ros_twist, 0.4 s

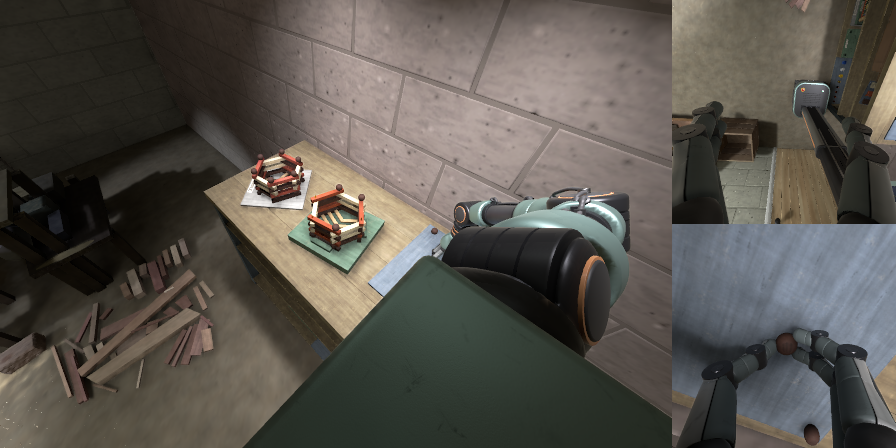R 173 -647 903, -6 12 -99, 88 48 0, 16, tips 0 -16 144, 12 18 146, -12 16 146. L 380 351 1441, 0 0 -100, 0 -100 0, 126, tips 0 75 145, 12 -74 147, -12 -74 147. Base. Head -45 50. Camera 106 -56 1683, 45 -45 -77, -71 -71 0

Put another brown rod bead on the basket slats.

right_twist: {linear: {x: 0.092, y: 0.010, z: 0.069}, angular: {x: 0.10, y: 0.11, z: -0.22}}
right_gripper: {position: 0.001}
right_thumb: {thumb_x: 0.000, thumb_y: 0.000, thumb_z: 0.000}
right_index: {index_x: 0.000, index_y: 0.000, index_z: 0.000}
right_middle: {middle_x: 0.000, middle_y: 0.000, middle_z: 0.000}
left_twist: {linear: {x: 0.000, y: 0.000, z: 0.000}, angular: {x: 0.00, y: 0.00, z: 0.00}}
left_gripper: {position: 0.126}
left_thumb: {thumb_x: 0.000, thumb_y: 0.000, thumb_z: 0.000}
left_index: {index_x: 0.000, index_y: 0.000, index_z: 0.000}
left_middle: {middle_x: 0.000, middle_y: 0.000, middle_z: 0.000}
cmd_vel: {linear: {x: 0.000, y: 0.000}, angular: {z: 0.000}}
head: {pan: 0.00, tilt: 0.00}
